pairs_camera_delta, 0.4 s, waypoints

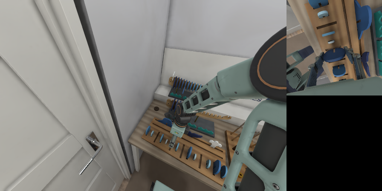R 191 275 627, 0 76 65, 52 -55 65, 77. Base. Camera 699, 0 -76 -64

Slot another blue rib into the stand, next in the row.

position x=+40 y=-129 z=+2 rotation rx=-0.4 ry=-1.2 rz=-1.0 grip=-8 | base forward=+0 left=+0 turn_left=+0.0
